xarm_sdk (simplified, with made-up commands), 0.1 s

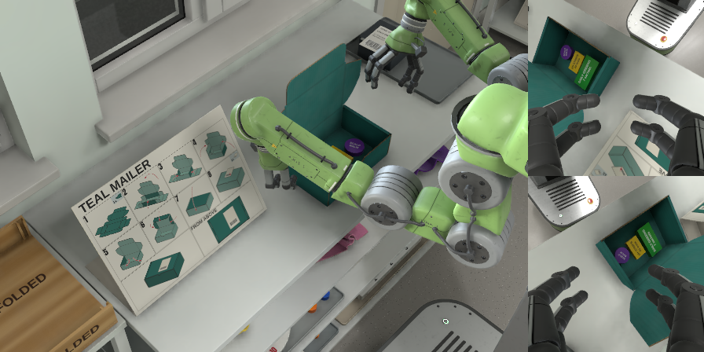R 515 -160 194, -3 41 -91, 49 80 34, 89, tips 18 -55 147, 18 50 147, -18 49 147, -18 -48 146. L 492 226 188, -1 -41 -91, -53 78 -34, 37, tips 18 27 131, 18 -26 131, -18 -26 131, -18 27 131. Base. Camera -213 980 1370, 47 -45 -76, -69 -72 0
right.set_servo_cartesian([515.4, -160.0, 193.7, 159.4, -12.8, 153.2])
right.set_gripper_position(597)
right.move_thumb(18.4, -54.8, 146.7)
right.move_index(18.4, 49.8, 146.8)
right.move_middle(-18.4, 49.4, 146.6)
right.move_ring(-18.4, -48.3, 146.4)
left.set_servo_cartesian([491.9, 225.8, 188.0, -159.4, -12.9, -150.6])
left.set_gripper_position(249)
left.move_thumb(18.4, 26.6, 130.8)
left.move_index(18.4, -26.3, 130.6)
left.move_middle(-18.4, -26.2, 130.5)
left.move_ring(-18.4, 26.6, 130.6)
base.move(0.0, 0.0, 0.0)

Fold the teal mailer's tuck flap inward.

right.set_servo_cartesian([525.5, -168.2, 208.9, 154.9, -19.7, 145.0])
right.set_gripper_position(483)
right.move_thumb(18.4, -47.2, 146.8)
right.move_index(18.4, 38.4, 138.7)
right.move_middle(-18.4, 37.4, 138.0)
right.move_ring(-18.4, -39.3, 140.8)
left.set_servo_cartesian([505.6, 216.4, 204.4, -154.6, -19.4, -141.8])
left.set_gripper_position(251)
left.move_index(18.4, -26.8, 130.7)
left.move_middle(-18.4, -26.3, 130.5)
left.move_ring(-18.4, 26.7, 130.5)
